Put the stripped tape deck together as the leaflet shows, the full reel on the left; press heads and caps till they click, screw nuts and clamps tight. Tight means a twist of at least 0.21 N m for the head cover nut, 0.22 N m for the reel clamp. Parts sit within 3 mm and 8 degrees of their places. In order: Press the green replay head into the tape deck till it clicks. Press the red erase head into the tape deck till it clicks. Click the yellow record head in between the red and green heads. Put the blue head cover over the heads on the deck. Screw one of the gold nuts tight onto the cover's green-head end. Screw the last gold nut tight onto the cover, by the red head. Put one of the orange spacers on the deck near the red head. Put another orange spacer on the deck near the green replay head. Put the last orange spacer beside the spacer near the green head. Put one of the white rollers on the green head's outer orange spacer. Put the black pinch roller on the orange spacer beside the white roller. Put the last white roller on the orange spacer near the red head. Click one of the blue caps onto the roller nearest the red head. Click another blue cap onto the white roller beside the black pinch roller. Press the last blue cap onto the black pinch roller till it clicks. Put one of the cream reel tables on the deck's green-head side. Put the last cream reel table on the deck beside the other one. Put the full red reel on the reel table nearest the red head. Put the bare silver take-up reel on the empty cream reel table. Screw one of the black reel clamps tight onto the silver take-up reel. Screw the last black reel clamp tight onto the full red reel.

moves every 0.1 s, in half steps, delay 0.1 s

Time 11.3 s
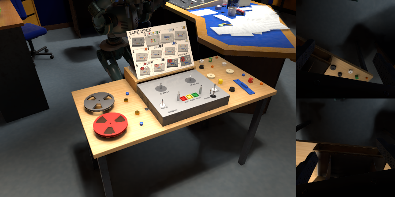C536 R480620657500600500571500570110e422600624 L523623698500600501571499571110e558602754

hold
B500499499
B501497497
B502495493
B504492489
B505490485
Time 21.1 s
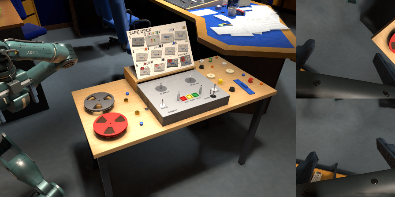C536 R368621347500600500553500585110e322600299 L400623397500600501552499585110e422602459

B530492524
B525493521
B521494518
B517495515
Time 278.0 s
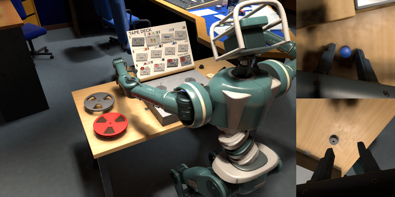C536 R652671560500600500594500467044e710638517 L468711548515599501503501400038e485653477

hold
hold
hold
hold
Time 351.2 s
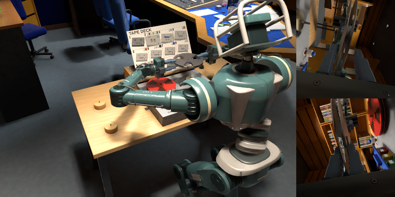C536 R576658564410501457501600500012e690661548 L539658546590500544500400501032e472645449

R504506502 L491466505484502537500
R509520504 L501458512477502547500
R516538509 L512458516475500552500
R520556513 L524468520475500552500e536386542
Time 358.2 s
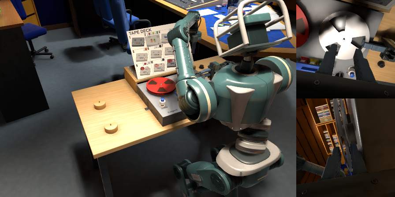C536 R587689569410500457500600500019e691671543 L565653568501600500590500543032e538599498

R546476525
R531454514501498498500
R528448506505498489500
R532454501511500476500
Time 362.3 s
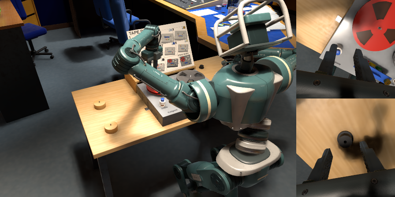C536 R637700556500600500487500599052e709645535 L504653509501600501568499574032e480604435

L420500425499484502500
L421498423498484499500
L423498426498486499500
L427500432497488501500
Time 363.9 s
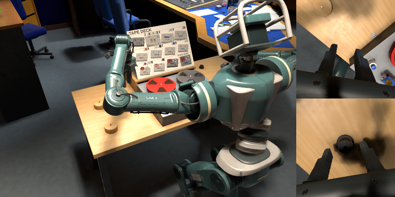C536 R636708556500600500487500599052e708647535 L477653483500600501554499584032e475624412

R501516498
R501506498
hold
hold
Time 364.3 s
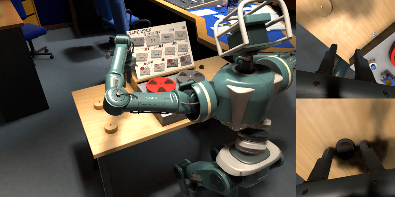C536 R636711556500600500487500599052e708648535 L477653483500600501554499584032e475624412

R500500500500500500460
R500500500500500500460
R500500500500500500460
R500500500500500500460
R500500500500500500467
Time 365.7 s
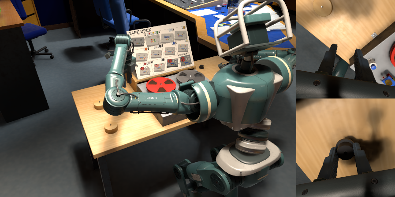C536 R628701557500600501457500590029e702647541 L477653483500600501554499584032e475624412

R434458506500426500500
R432458505500424500500
R432460505499424502500
R432462505500426500500
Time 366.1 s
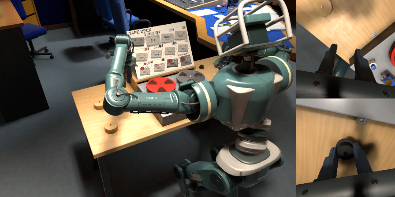C536 R614692558500600500416500554029e689646551 L477653483500600501554499584032e475624412

R433462503500426500500
R432462505500424500500
R434466506500424500500e434480525
R432470505500426500500
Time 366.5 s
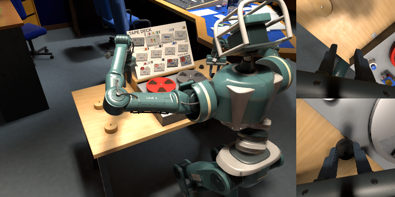C536 R600684559500600500400500501029e674643557 L477653483500600501554499584032e475625413

R433478503500426500500
R433482503499424502500
R434486506499424502500
R434486506500426500500
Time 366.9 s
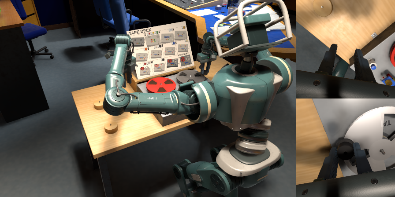C536 R584680560500600500418500443029e659641560 L477653483500600501554499584032e475625413

R432488505502426501500
R435488504502426501500e441472500
R446492504500436500500e455470498
R459496504500450500500e464484497
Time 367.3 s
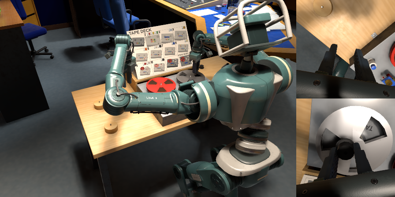C536 R572677560500600501450501413029e646636561 L477653483500600501554499584032e475624412

R475512502499468502500e477500498
R485520500501486503500e489506500
R494516499502496501500
hold
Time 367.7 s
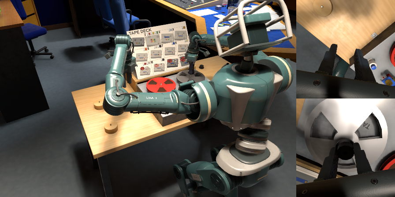C536 R568680561500600501464501407029e643637560 L477653483500600501554499584032e475624412

hold
hold
R500508500
R500516500
R500518500
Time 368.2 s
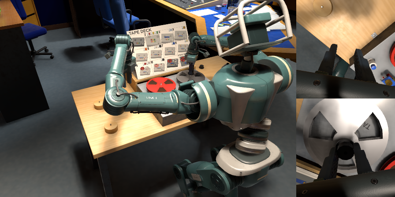C536 R568682561500600501464501407029e643638560 L477653483500600501554499584032e475624412

R500516500
R500510500
R500504500
hold
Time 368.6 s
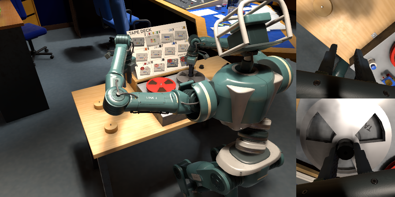C536 R568684561500600501464501407029e643639560 L477653483500600501554499584032e475624412

hold
R500506500
R500510500498506499500
R500508500500544500500
R500504500500586500500
R500504500500606500500
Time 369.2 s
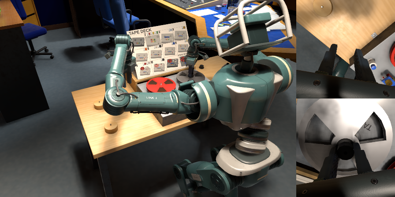C536 R568685561500600501445501416029e643639560 L477653483500600501554499584032e475624412

R500504500500608500500
R500504500500610500500
R500504500500610500500
R500504500500610500500
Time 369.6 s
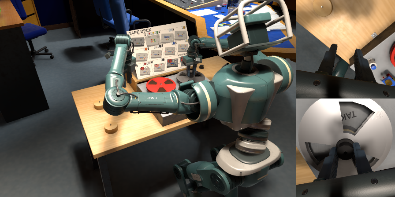C536 R568685561500600501402500481029e643639560 L477653483500600501554499584032e475624412

R500504500500610500500
R500504500500610500500
R500504500500610500500
R500504500500610500500
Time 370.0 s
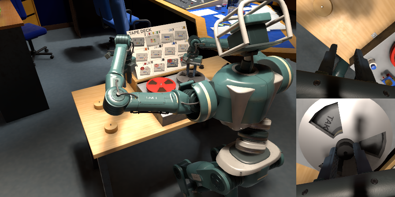C536 R568686561500600500418500557029e643640560 L477653483500600501554499584032e475624412

R500504500500610500500
R500504500500610500500
R500504500500610500500
R500504500500610500500
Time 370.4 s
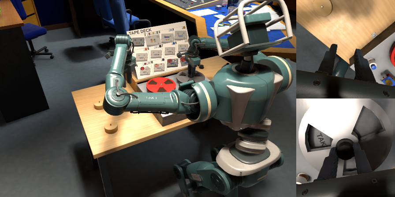C536 R569686560500600500484500599029e644640560 L477653483500600501554499584032e475624412

R500504500500610500500
R500504500500612500500e500496500
R500504500500612500500
R499504502500610500500
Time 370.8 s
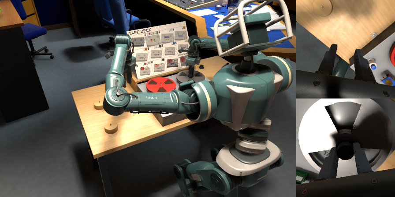C536 R568686560500600500560500580029e644639560 L477653483500600501554499584032e475624412

R499504502500610500500
R499504502500610500500
R499504502500610500500
R499504502500610500500
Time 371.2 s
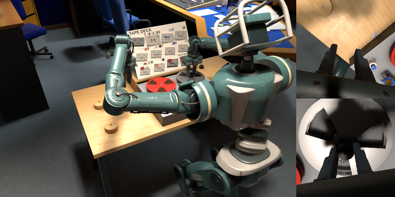C536 R568686560499600500599501513029e644639560 L477653483500600501554499584032e475624412

R499504502500612500500
R499504502500612500500
R499504502500610500500e500494500
R500504500500610500500 Le498506504
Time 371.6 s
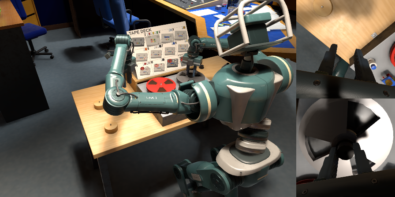C536 R568686560499600501578501437029e644639560 L477653483500600501554499584032e475624412

R500504500500604500500
R500504500500566500500
R500504500500524500500
hold
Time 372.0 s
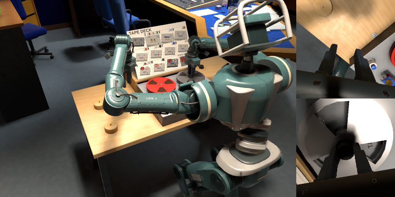C536 R568686560499600501530501405029e644638560 L477653483500600501554499584032e475625413

hold
R500504500500500500515
hold
R500502500
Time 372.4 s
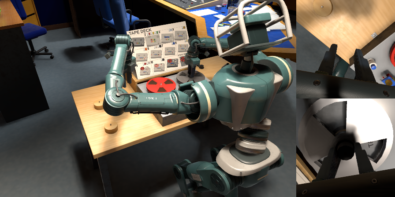C536 R568686560500600501529501404041e644639560 L477653483500600501554499584032e475625413

hold
R500498500500476500500
R500500500500436500500
R500500500500406500500
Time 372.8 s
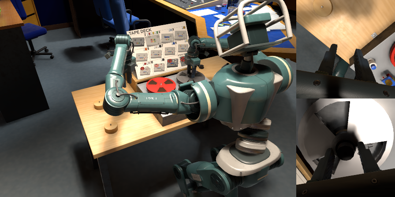C536 R568686560500600501548501413044e644639560 L477653483500600501554499584032e475625413

R500500500500396500500
R500500500500394500500
R500500500500394500500
R500500500500396500500
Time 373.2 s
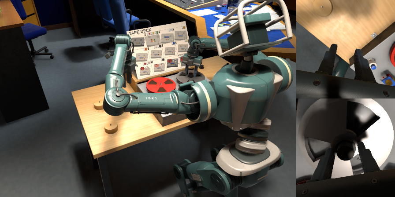C536 R568686560500600500596501471044e644639560 L477653483500600501554499584032e475625413

R500500500500396500500
R500500500500394500500
R500500500500394500500e500496500
R500500500500396500500
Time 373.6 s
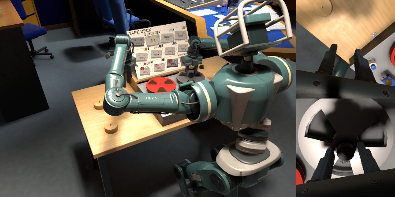C536 R568686560500600500589500545044e644639560 L477653483500600501554499584032e475625413

R500498500500396500500
R500500500500394500500
R499500502500394500500
R500500500500396500500
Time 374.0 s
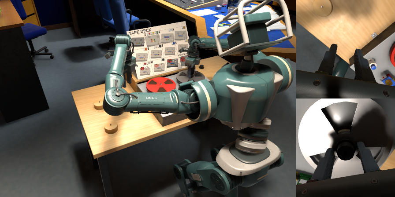C536 R568686561500600500533500595044e643639560 L477653483500600501554499584032e475625413

R500500500500396500500
R500500500500396500500
R500500500500394500500
R500500500500394500500
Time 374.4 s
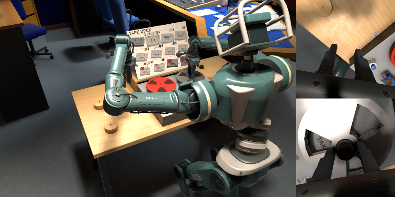C536 R568686561500600501458499591044e643640560 L477653483500600501554499584032e475625413

R500500500498394499500
R500500500498396499500
R500500500500396500500
R500500500500396500500
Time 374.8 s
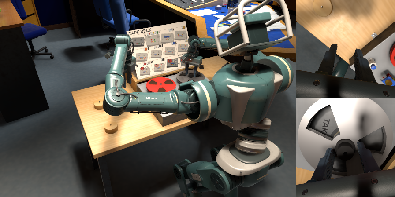C536 R568686561500600500407500536044e643640560 L477653483500600501554499584032e475625413

R500500500500394500500
R500500500500394500500
R500500500500394500500
R500500500500396500500
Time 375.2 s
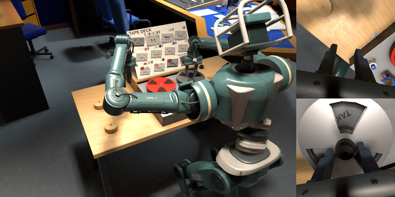C536 R568686561500600501408500461044e643640560 L477653483500600501554499584032e475625413

R500500500500396500500
R500500500500396500500
R500500500500394500500
R500500500500418500500
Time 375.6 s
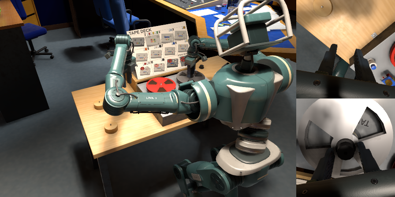C536 R568686561500600501461501408044e643640560 L477653483500600501554499584032e475625413

R500500500500458500500
hold
hold
hold
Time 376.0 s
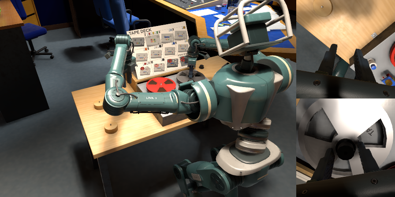C536 R568686561500600501478501402044e644640560 L477653483500600501554499584032e475625413

R500500500500502500460
R500500500500500500460
R500500500500500500461
hold
hold
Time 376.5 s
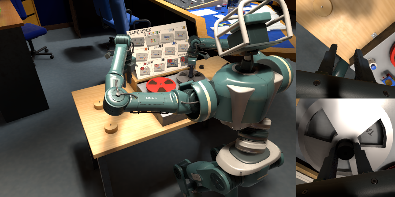C536 R568686560500600501478501402029e644640560 L477653483500600501554499584032e475625413

hold
R500500500500524500500
R500500500500564500500
R500500500500594500500
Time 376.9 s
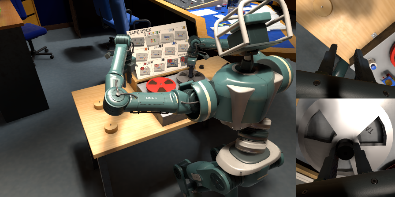C536 R568686560500600501458501409029e643640560 L477653483500600501554499584032e475625413

R500500500500604500500
R500500500500606500500e498492499
R500500500500604500500
R500500500500604500500
